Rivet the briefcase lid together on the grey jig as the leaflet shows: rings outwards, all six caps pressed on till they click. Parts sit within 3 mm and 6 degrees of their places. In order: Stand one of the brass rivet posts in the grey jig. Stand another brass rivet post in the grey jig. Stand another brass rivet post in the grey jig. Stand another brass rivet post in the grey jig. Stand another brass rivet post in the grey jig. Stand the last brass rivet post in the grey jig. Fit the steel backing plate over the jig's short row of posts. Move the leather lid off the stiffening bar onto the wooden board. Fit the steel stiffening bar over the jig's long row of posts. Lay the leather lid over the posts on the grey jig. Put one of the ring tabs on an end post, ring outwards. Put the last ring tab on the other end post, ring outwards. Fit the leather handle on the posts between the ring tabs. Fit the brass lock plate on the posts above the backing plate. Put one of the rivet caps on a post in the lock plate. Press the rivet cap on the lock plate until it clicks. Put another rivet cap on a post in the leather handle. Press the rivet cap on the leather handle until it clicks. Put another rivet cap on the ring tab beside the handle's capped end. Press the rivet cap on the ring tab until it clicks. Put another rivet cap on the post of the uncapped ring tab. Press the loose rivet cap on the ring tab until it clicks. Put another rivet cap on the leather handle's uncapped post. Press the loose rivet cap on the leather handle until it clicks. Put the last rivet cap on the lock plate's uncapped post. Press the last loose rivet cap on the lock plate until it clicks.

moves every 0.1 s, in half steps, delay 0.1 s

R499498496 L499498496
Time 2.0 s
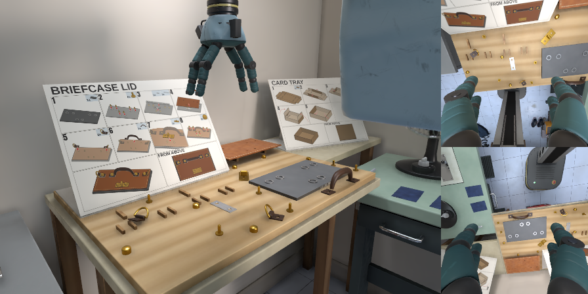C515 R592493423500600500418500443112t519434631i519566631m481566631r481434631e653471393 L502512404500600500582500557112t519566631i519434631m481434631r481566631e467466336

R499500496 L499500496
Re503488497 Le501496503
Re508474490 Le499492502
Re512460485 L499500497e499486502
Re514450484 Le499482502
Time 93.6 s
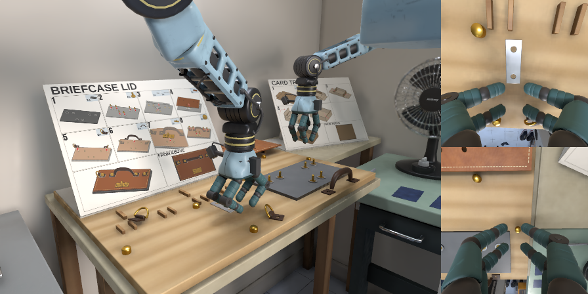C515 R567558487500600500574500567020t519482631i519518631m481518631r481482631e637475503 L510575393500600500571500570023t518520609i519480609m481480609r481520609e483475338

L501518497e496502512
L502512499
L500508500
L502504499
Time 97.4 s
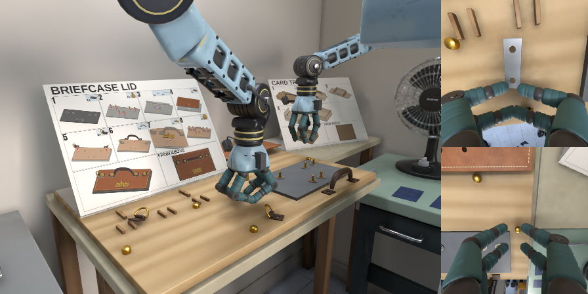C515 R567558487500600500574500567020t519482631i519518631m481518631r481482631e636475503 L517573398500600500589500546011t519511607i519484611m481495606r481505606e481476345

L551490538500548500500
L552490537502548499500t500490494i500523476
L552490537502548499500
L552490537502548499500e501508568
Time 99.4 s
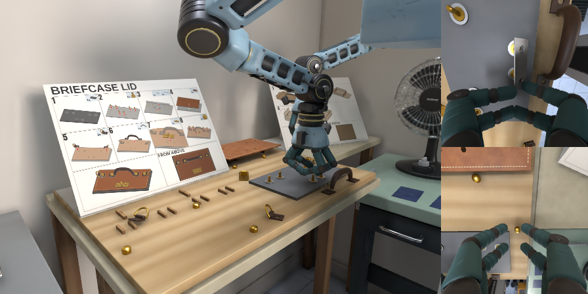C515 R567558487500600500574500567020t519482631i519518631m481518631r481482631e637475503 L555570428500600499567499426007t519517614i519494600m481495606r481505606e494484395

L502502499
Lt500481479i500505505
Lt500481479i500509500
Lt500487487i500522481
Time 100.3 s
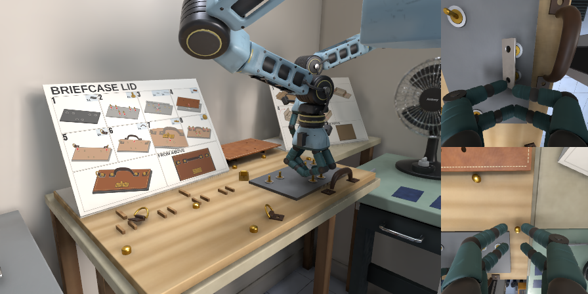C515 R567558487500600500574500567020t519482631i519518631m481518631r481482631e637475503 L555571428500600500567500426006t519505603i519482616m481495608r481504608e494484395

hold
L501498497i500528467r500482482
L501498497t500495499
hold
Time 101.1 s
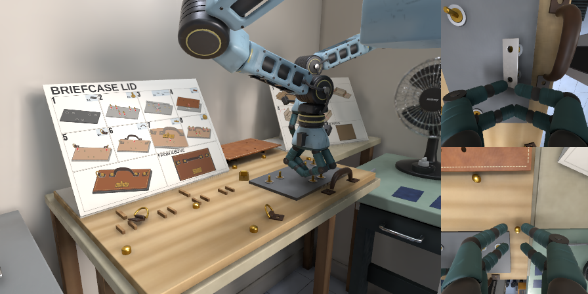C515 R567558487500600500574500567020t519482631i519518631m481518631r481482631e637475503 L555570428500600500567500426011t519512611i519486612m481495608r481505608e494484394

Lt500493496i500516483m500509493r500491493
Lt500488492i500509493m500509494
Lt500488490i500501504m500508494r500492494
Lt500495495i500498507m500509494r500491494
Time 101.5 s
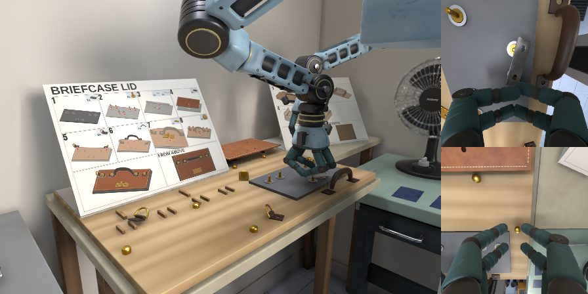C515 R567558487500600500574500567020t519482631i519518631m481518631r481482631e637475503 L555570428500600500567500426000t519509610i519499599m481494609r481505609e494483394

hold
Lt500495496m500509494
Lm500509494r500492494
Rt500497500i500503500m500503500r500497500 Li500500503
R501498494501490502500t500485500i500515500m500515500r500485500 L501494497t500496497m500508495r500493495
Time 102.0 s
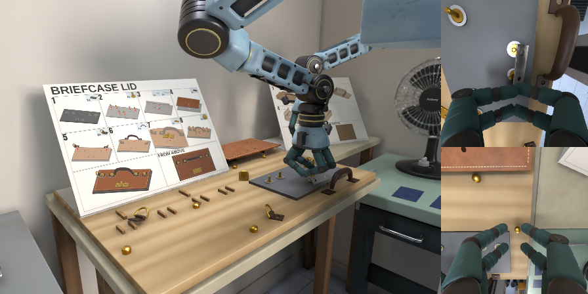C515 R567558487500600500574500567020t519482631i519518631m481518631r481482631e637475503 L555570428500600500567500426000t519508609i519497603m481494609r481505609e494483394

R500498490504476502500t500474500i500526500m500527500r500473500 L501488497t500499499i500496505m500503498r500497498
R500498483507454503500t500475500i500526500m500526500r500474500 L492478496500490500500r500498498
R497500475511434505500 L478472493500476500500m500502498
R495500462513422505500 L456470489500454500500
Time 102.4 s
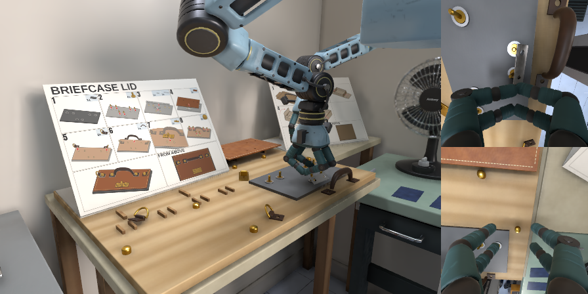C515 R567558486499600501566500576063t519459631i519538632m481538632r481461632e637474504 L555568428500600500568500427000t519508609i519495605m481494610r481506610e493483394

R496500452515418504500 L435474484500434500500r500498498
R496498445514416503500i500501500 L420478480500420500500t500498499i500501500m500504497r500496497
R497498443516416501500 L415482479500414500500t500497497i500504497m500506494r500494494
R495498443517416500500 L414482477500414500500t500496497i500505497m500507494
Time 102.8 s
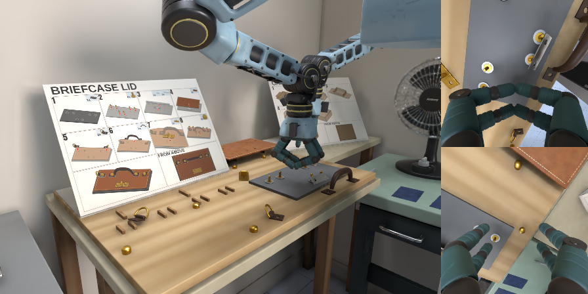C515 R567558479494600508523494597078t519453631i519547631m481547631r481453631e634474504 L545564426501600500589499454000t519507609i519493607m481494609r481506609e487480385

R496500445519416499500e458494500 L415484479499414503500t500499499i500501500m500503497r500497497
R496500445519416496500 L415484479499414503500t500501500i500499501m500501499r500499499
R497500443521418495500 L413484480499414503500i500498501m500500499r500500499
R497500443520418494500 L420484480500414500500i500499501
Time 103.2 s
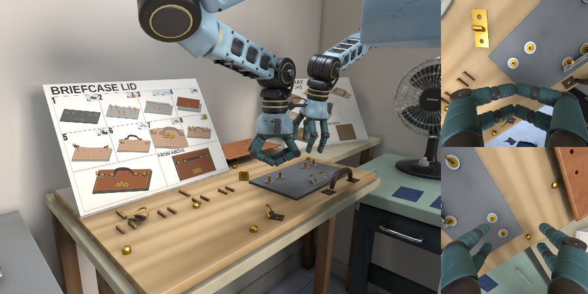C515 R566558469489598514473483595078t519453631i519547631m481547631r481453631e628474504 L530561422501600500600500505000t519507608i519494607m481494608r481506608e481477370

R497500443521418492500 L431486482500414500500t500499500
R496498445523418491500 L446488486500424500500t500497499i500503499m500504497r500496497
R496498445525420490500 L462492490499440503500t500496497i500505497m500506495r500494495
R497500443525420490500 L477494494499462503500m500505496r500495496
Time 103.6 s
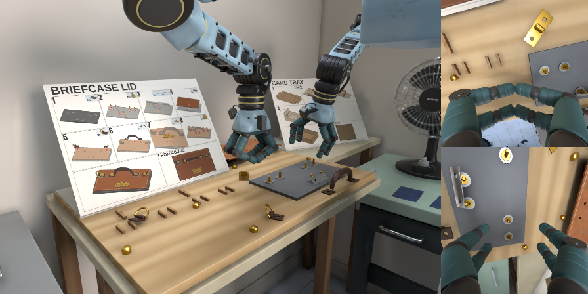C515 R565558460484597521430474567078t519453631i519547631m481547631r481453631e618473502 L517558419501600500585499553000t519507608i519493607m481493608r481507608e480475358

R496500445526420489500 Lt500501500i500499501m500501500r500499500
R497500443527420486500 Lm500499500r500500501
R498500445529422485500 L502500499500498500500r500501500
R497500443530422484500 Lt500499500m500501499r500500499
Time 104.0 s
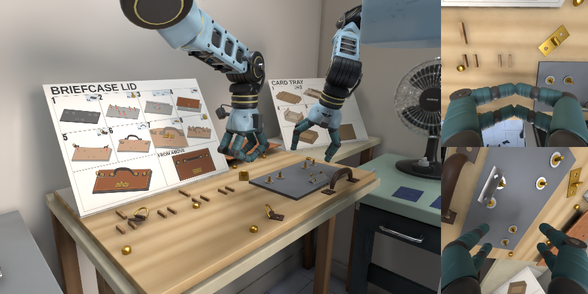C515 R563558451479594527406473522078t519453631i519547631m481547631r481453631e604472497 L514558419500600500575500567000t519508608i519494607m481493608r481506608e480475356

R497500443532422483500 Lt500497499i500503498m500504497r500497497
R497500446531424481500 Lt500496498i500505497m500506496r500494496
R499500452532424480500
R500500461529434482500 Lt500501500i500499500m500500501r500499500
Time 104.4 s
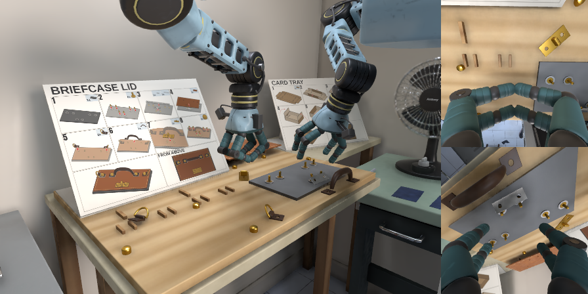C515 R562558441474591533406483472078t519453631i519547631m481547631r481453631e589470488 L514558419500600500574500567000t519506608i519494607m481494607r481506607e480475356

R500500468524446486500 Lm500499500r500501500
R501510480516466489500
R503524491 Lm500501499r500500499
R502532496 Lt500497498i500503498m500504497r500496497
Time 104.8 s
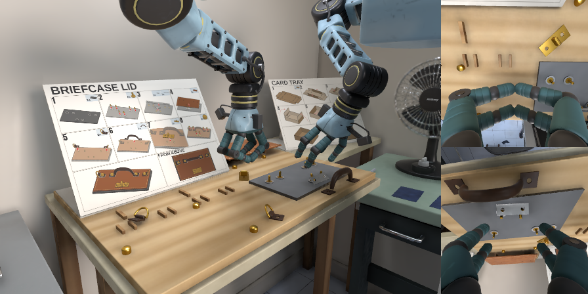C515 R562559435470588538421500439078t519453631i519547631m481547631r481453631e579469478 L514558418500600500574500567000t519508608i519493608m481493608r481507608e480475356

R503532501e504524495 Lt500496498i500506497m500506496r500494496
R503522501 Lt500496498i500505497
Lt500499499i500502499m500502499r500498499
Lt500501501i500499501m500499501r500501501
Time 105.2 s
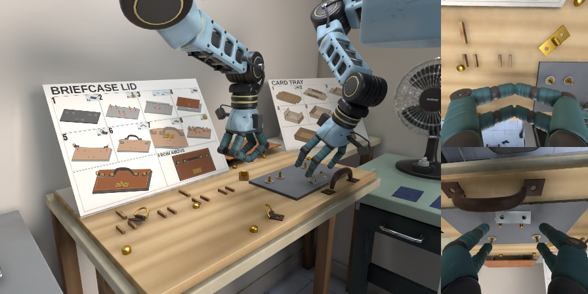C515 R562564435471588538422501438078t519453631i519547631m481547631r481453631e579472477 L514558419500600500574500567000t519506608i519494607m481494607r481506607e480475356

Lt500501500
Li500499500
Lm500501499r500499499
Lt500498498i500503497m500504497r500496497
Lt500496498i500506497m500506496r500494496
L506498501i500505497m500505496
Lt500499500i500501500m500502499r500498499
Lt500501500i500499500m500499500r500501500
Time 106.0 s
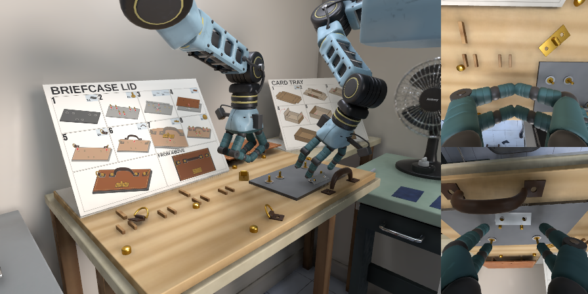C515 R562564435471588538421500438078t519453631i519547631m481547631r481453631e580472477 L514558419500600500574500567000t519506608i519494607m481494607r481506607e480475356

Lt500501500i500499500
hold
hold
R503508501501504502500t500501500i500499500m500498500r500502500 Lt500498499i500503499m500503498r500497498
R503516505502506503500t500505500i500493500m500493500r500507500 Lt500496498i500505497m500506496r500494496
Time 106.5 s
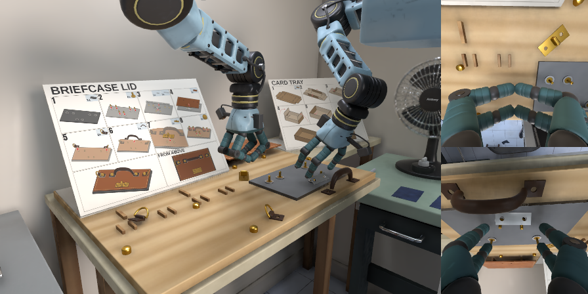C515 R562564435471588538421500438078t519453631i519547631m481547631r481453631e580472477 L514558419500600500574500567000t519507608i519493607m481493608r481507607e480475356

R502520506502506503500t500503500i500497500m500497500r500503500 Li500505497
R501520504t500504500i500495500m500495500r500505500 Lt500500501i500500501m500501500r500499500
R499516503t500500501i500501500m500501500r500499500 Li500499501m500499501r500501501
R503512501t500499500 Lt500501500i500499500
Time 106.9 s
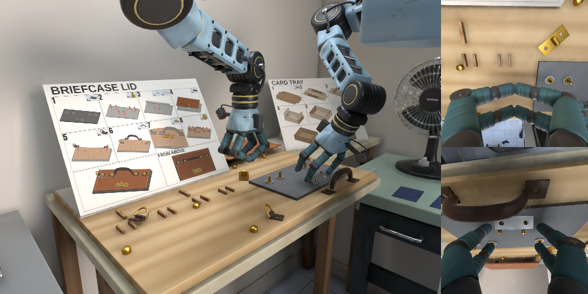C515 R562568436471587540420500441070t519457631i519543631m481542631r481458631e580475476 L514558419500600500574500567000t519507608i519494608m481494607r481506607e480475356

R503506501t500499500
Lt500499499i500502499m500502499r500498499
Lt500497498i500504497m500504497r500496497
Lt500496498i500505497m500506496r500494496
Lt500498498i500503498m500503497r500497497
Rt500505500i500496500m500495500r500505500 Lt500501500i500499500m500499500r500501500
hold
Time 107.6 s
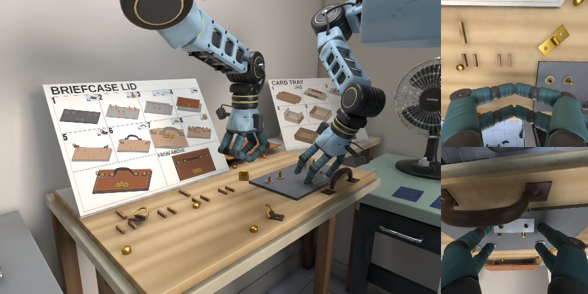C515 R562569436471587540420500441072t519456631i519544631m481544631r481456631e580475475 L514558419500600500574500567000t519506608i519494607m481494607r481506607e480475356

Rt500505500i500496500m500495500
Rt500505500i500496500m500495500r500505500 Lt500499499i500501499m500502499r500498499
Rt500505500i500495500m500495500r500505500 Lt500497498i500504497m500505497r500496497
Rt500505500m500495500r500505500 Lt500496498i500505497m500506496r500494496
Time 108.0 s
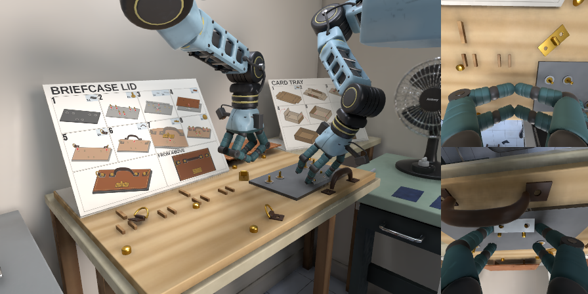C515 R562569436471587540420500441064t519460631i519540631m481539631r481461631e580475475 L514558419500600500574500567000t519507608i519493607m481493608r481507607e480475356

Rt500499500i500500499m500495500r500505500 Lt500498499i500503499m500503498r500497498
Rt500499500m500495500r500505500 Lt500501501i500500501m500500501r500500501
Rm500495500r500505500 Li500499501m500499501
Rm500495500r500505500
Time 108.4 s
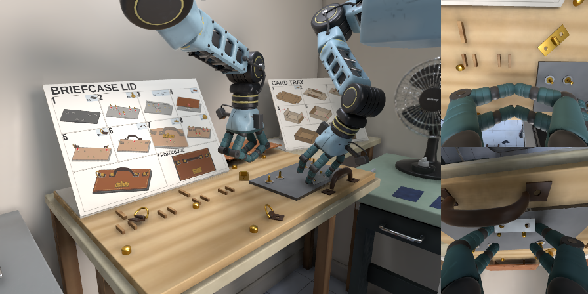C515 R562569436471587540420500441062t518461631i519540631m481533631r481467631e580475475 L514558419500600500574500567000t519506608i519494607m481494607r481506607e480475356

Ri500500501m500495500r500505500 Lm500500499
Rm500495500r500505500 Lt500498498i500503498m500503497r500497497
Rm500495500r500505500 Lt500496497i500506496m500506495r500495495
Rm500495500r500506500 Lr500495496
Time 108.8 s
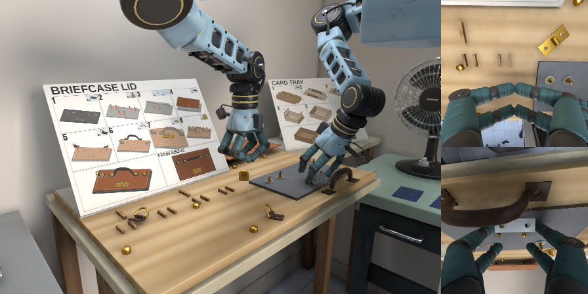C515 R562569436471587540420500441063t518461631i519540631m481527631r481473631e580475475 L514558419500600500574500567000t519507608i519493607m481493607r481506607e480475356

Rm500495500r500506500 Lt500500501i500500501m500501500r500499500
Rm500495500r500506500 Lt500501501i500499501m500499501r500501501
Rm500495500r500506500
Rm500495500r500506500
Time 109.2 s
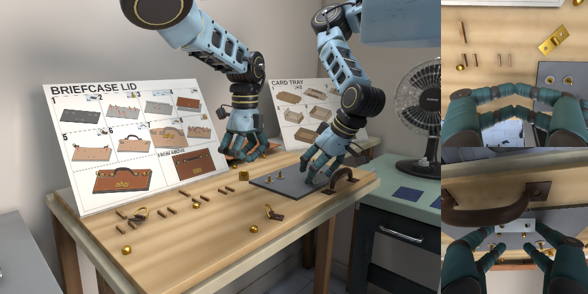C515 R562569436471587540420500441063t518461631i519540631m481522631r481479631e580475475 L514558419500600500574500567000t519507608i519493608m481493608r481507608e480475356

Rm500495500r500506500 Lt500499499i500501499m500502499r500498499
Rm500495500r500506500 Lt500497498i500504497m500504497r500495497
Rm500495500r500506500 Lt500496497i500505496m500506496r500494496
Rm500495500r500506500 Lt500498499i500503498m500503498r500497498
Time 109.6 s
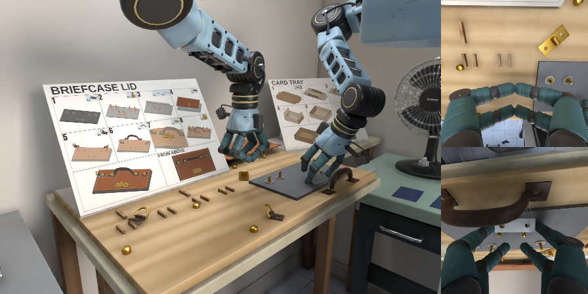C515 R562569436471587540420500441063t518461631i519540631m481517631r481485631e580475475 L514558419500600500574500567000t519507608i519493608m481493608r481507608e480475356

Rm500495500r500506500 Lt500501500i500499500m500500501r500501500
Rm500495500r500506500 Lm500499500
Rm500495500r500506500
Rm500495500 Lt500499500i500501499m500501499r500498499
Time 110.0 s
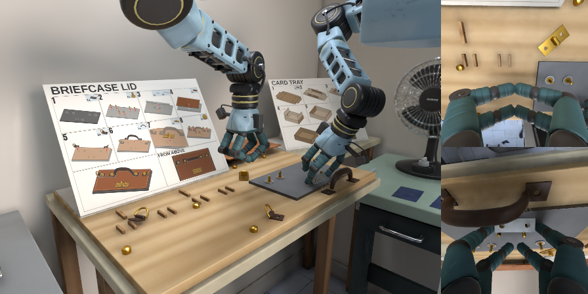C515 R562569436471587540420500441063t518461631i519540631m481511631r481492631e580475475 L514558419500600500574500567000t519507608i519493608m481493608r481507608e480475356

Rm500495500 Lt500497499i500504498m500504497r500495497
Rt500503500i500496500m500496498r500504498 Lt500496498i500506497m500506496r500494496
Rt500507499i500490499m500491495r500510495 Lt500497498i500505497
Rt500508499i500488499m500490495r500511494 Lt500501500i500499500m500501500r500501500
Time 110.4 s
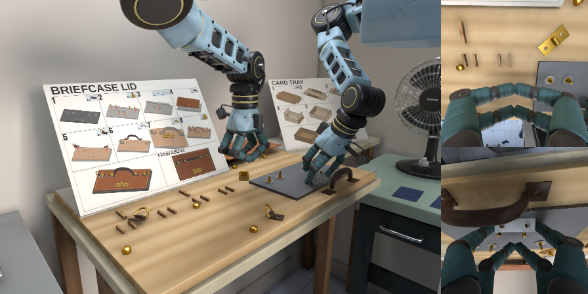C515 R562569436471587540420500441062t518461631i519540631m481508631r481495632e580475475 L514558419500600500574500567000t519506608i519494607m481494607r481506607e480475356

Rt500504500i500493499m500494497r500507497 Lm500499500
Ri500495500m500496498r500505498
hold
Rt500503500 Lt500498499i500503498m500503498r500497498
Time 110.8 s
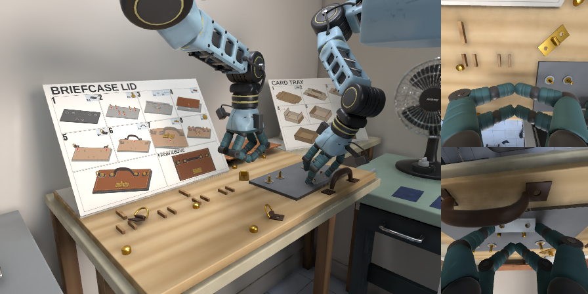C515 R562569436471587540420500441060t518463631i519539631m481508631r481495631e580475475 L514558419500600500574500567000t519507608i519493608m481493608r481507608e480475356

Lt500496498i500506497m500506496r500495496
Lr500495496
Lt500499500i500502499m500502499r500498499
Lt500501501i500499501m500499501r500500501
Lt500501500i500499500r500501501
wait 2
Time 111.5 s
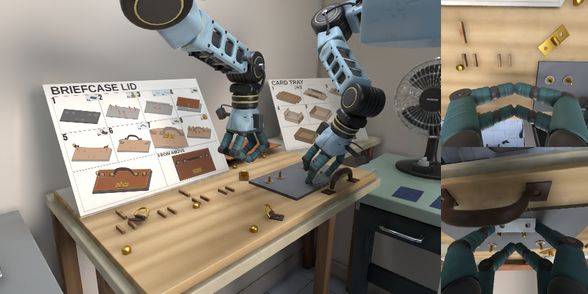C515 R562569436471587540420500441060t518463631i519539631m481508631r481495631e580475475 L514558419500600500574500567000t519507608i519493608m481493608r481507608e480475356

Lt500498499i500503498m500503498r500497498
Lt500496498i500505497m500505496r500494496
Li500505497m500506496
Lt500501500i500501500m500501500r500499500
Li500499500m500499500r500501500
hold
R503500501
Lt500498499i500503499m500503498r500497498
Lt500496498i500505497m500506496r500494496
hold
Lt500498499i500502498m500503498r500497498
Lt500501501i500499501m500499501r500501501
hold
R504496499 Lt500501500i500499500
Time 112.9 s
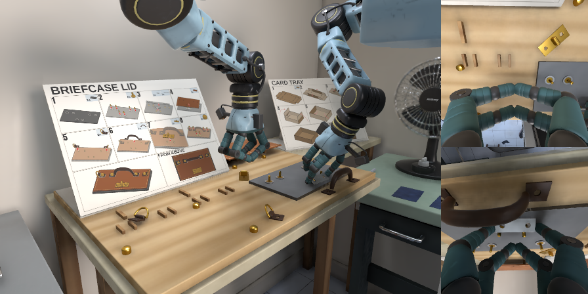C515 R562569436471587540420500441060t518463631i519539631m481508631r481495631e580475476 L514558419500600500574500567000t519507608i519494607m481494607r481506607e480475356

R504492499499500498500
R504488499495500496500 Lt500498499i500503498m500503498r500497498
R503486501490498492500 Lt500496497i500506496m500506495r500494495
R502484503482496488500 Lm500506496r500494496
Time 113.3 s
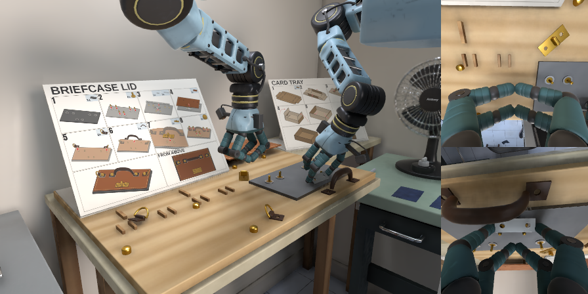C515 R562568436472588539420500441060t518463631i519539631m481508631r481495631e580475476 L514558419500600500574500567000t519507608i519493607m481493608r481507608e480475356

R498484508476494483500 Lt500498499i500502499m500503498r500497498
R496486512472492478500 Lt500501501i500499501m500499501r500501501
R493490515470492474500i500493499m500494497r500507497
R490494517470490474500t500505499i500492499m500493497r500508496 Li500499500
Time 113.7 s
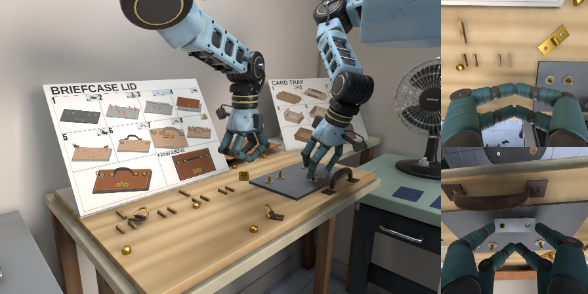C515 R562565437481595525422501438060t518463631i519539631m481508631r481495631e585467485 L514558419500600500574500567000t519507608i519494608m481493608r481507608e480475356

R487498516471490479500i500490499m500491496r500509496
R489500512475492481500t500507499i500490499m500490496r500510495 Lt500498498i500503498m500503497r500497497
R493502507481496486500i500488499r500511495 Lt500496497i500505496m500506495r500494495
Rt500504500i500492500m500493497r500507497 Lm500506496
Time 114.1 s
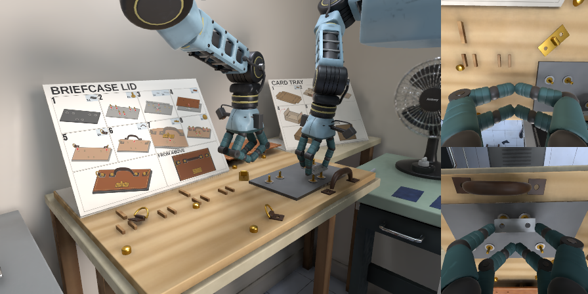C515 R560565440492599510425500434060t518463631i519539631m481508631r481496631e588463489 L514558419500600500574500567000t519507608i519493608m481493608r481507608e480475356

Rt500502500i500495500m500495498r500505498 Lt500499499i500502498m500503498r500497498
Lt500501501i500499501m500499501r500501501
Rt500503500
hold
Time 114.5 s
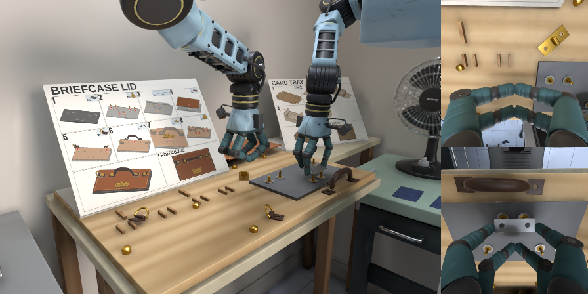C515 R559565440495600505425500433060t518462631i519539631m481508631r481495631e589462490 L514558419500600500574500567000t519507608i519494607m481494607r481506607e480475356

R504500499
R506502501 Lt500498499i500503498m500503498r500497498
R507504500 Lt500496497i500505496m500505496r500495496
R506506501 Lm500506496
R504508499 Lt500501500i500501500m500501500r500499500
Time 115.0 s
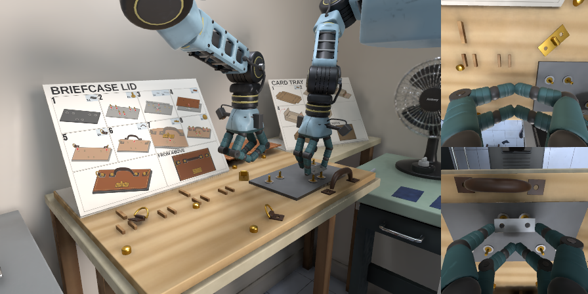C515 R560566440495600505425500433060t518462631i519539631m481508631r481495631e589463490 L514558419500600500574500567000t519506608i519494607m481494607r481506607e480475356

R503510501 Li500499501m500499501r500501501
R503510501
R503510501
R503508501 Lt500499500i500501500m500502499r500498499
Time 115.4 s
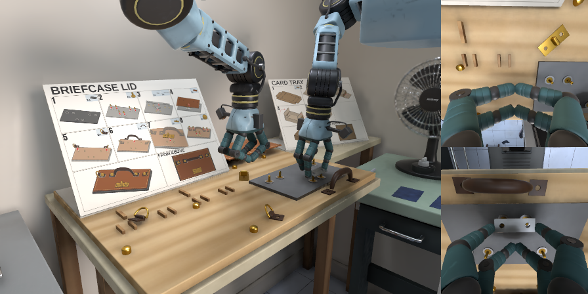C515 R560567440495600505425500433060t518462631i519539631m481508631r481495631e589464489 L514558419500600500574500567000t519508608i519493608m481493608r481507608e480475356

R502508499 Lt500497498i500504497m500504496r500495496
Lt500496498i500505497m500506496r500494496
Lt500498499i500503498m500503498r500497498
Lt500501501i500499501m500500501r500501501
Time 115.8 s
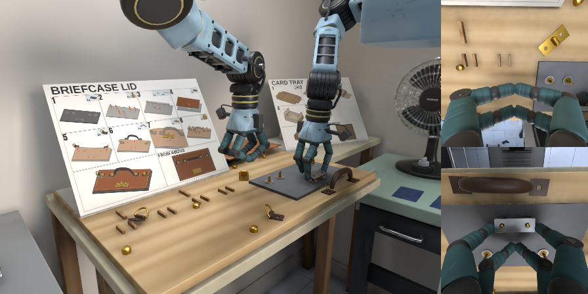C515 R560569440495600505425500433060t518462631i519539631m481508631r481495631e589465489 L514558419500600500574500567000t519506608i519494607m481494607r481506607e480475356

Lt500501500
Li500499500
hold
R504502499 Lt500498499i500503498m500503497r500497497
R504504499 Lt500496497i500505496m500505495r500494495
R503508501 Lt500496498r500494496
R502508499 Lt500498499i500502498m500503498r500497498
